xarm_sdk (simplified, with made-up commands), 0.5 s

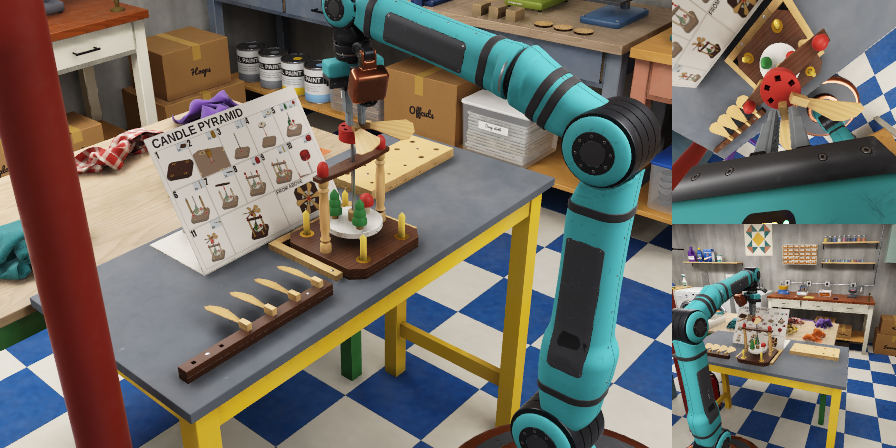R 558 10 306, -5 1 -100, -47 -88 1, 15. Base. Camera -463 1129 904, 61 -63 -48, -73 -68 -3
arm.set_servo_cartesian([558.5, 10.2, 305.9, 179.2, 2.8, -28.3])
arm.set_gripper_position(113)
base.move(0.0, 0.0, 0.0)

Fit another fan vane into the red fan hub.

arm.set_servo_cartesian([558.2, 19.7, 346.2, 179.7, 3.3, -39.1])
base.move(-0.2, -0.1, 0.0)
